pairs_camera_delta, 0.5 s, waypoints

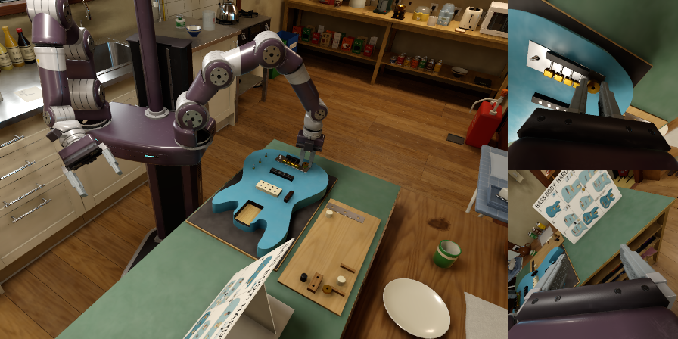R -412 31 886, 58 80 -16, -81 55 -19, 94. L 198 -29 1271, -7 79 61, 96 21 -17, 24. Base. Camera 1684, 6 -79 -61

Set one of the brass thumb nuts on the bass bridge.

R: position x=+0 y=+0 z=+0 | L: position x=-1 y=+0 z=-1 rotation rx=-1.8 ry=+19.8 rz=+15.3 grip=+15 | base forward=+0 left=+0 turn_left=+0.0
